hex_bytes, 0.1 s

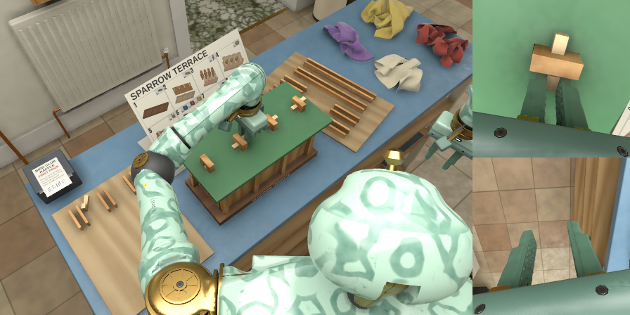R 489 741 486, -1 100 1, -75 -1 66, 34. L 25 802 598, -1 100 0, -62 -1 78, 11. Base. Camera 1005, 0 83 55, 100 0 0

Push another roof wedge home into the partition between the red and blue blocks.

800800800800800800B0F800800800800800800C30800800800
